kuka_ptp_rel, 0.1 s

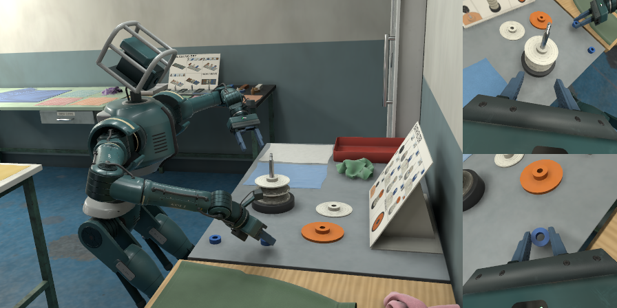R joints 93 70 -110 93 123 -36 -47, 543 -307 40, 46 53 -71, 76 -65 0, 35. L joints 93 65 -82 135 82 -55 24, 411 115 182, 45 -55 -70, -77 -63 0, 62. Torso joints 281. Base. Camera 823 -1546 712, -27 91 -31, 96 27 -6

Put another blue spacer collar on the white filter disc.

R: PTP_REL {A1 3.93, A2 -0.18, A3 -2.31, A4 1.63, A5 -0.82, A6 -0.42, A7 2.86}
R: GRIP(29.7)
